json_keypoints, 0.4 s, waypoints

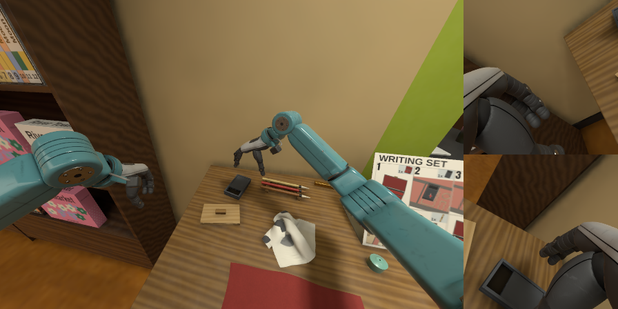R 630 -204 962, -1 0 -100, 72 70 0, 96, tips 15 -9 124, 21 103 125, 4 103 125. L 544 140 987, 0 0 -100, -98 20 0, 35, tips 15 -22 124, 21 -72 125, 4 -72 126. Base. Head -14 32. Camera 184 -22 1316, 83 -21 -52, -25 -97 0
{"right": {"points": [631.1, -204.4, 1082.2, 588.7, -244.7, 962.4, 672.0, -164.0, 962.0], "thumb": [14.8, -9.2, 123.9], "index": [21.4, 102.8, 125.2], "middle": [4.1, 102.9, 125.3]}, "left": {"points": [543.9, 139.5, 1107.0, 516.8, 145.4, 987.0, 571.0, 134.2, 987.0], "thumb": [15.3, -21.8, 124.3], "index": [21.0, -72.4, 125.3], "middle": [4.1, -71.9, 125.6]}, "base": [0.0, 0.0, 0.000], "head": [-0.250, 0.550]}

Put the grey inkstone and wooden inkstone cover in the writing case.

{"right": {"points": [682.8, -187.9, 1022.5, 643.4, -230.9, 902.6, 721.9, -145.5, 902.3], "thumb": [14.8, -9.1, 124.1], "index": [21.4, 102.8, 125.4], "middle": [4.1, 103.1, 125.3]}, "left": {"points": [559.9, -8.6, 1048.8, 533.5, -0.6, 928.7, 587.8, -15.2, 929.0], "thumb": [15.4, -21.2, 124.3], "index": [21.0, -72.7, 125.4], "middle": [4.1, -72.2, 125.7]}, "base": [-0.1, -0.2, 0.000]}
